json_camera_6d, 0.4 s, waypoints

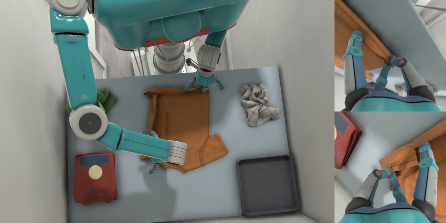R -62 157 1055, -41 12 90, 91 6 40, 0, tips 0 -3 123, 77 0 121, 0 3 127, -77 0 121. L 152 -96 1126, 3 46 89, -6 -89 46, 0, tips 0 5 125, 76 0 122, 0 -6 128, -75 0 122. Base. Camera 1932, 0 -13 -99
{"right": {"position": [-0.062, 0.157, 1.055], "rotation": [0.005, -0.990, 0.138, 0.913, 0.060, 0.404], "gripper": 0.000, "thumb": [0.000, -0.003, 0.123], "index": [0.077, 0.000, 0.121], "middle": [0.000, 0.003, 0.127], "ring": [-0.077, 0.000, 0.121]}, "left": {"position": [0.152, -0.096, 1.126], "rotation": [-0.998, 0.065, 0.000, -0.058, -0.886, 0.460], "gripper": 0.000, "thumb": [0.000, 0.005, 0.125], "index": [0.076, 0.000, 0.122], "middle": [0.000, -0.006, 0.128], "ring": [-0.075, 0.000, 0.122]}, "base": [0.000, 0.000, 0.000]}

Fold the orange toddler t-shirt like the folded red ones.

{"right": {"position": [-0.102, 0.155, 1.044], "rotation": [0.011, -0.990, 0.138, 0.916, 0.065, 0.395], "gripper": 0.000, "thumb": [0.000, 0.030, 0.091], "index": [0.076, 0.000, 0.122], "middle": [0.000, -0.048, 0.068], "ring": [-0.075, 0.000, 0.122]}, "left": {"position": [0.152, -0.096, 1.126], "rotation": [-0.998, 0.066, 0.000, -0.058, -0.886, 0.460], "gripper": 0.001, "thumb": [0.000, -0.032, 0.090], "index": [0.076, 0.000, 0.122], "middle": [0.000, 0.048, 0.067], "ring": [-0.075, 0.000, 0.122]}, "base": [0.000, 0.000, 0.000]}
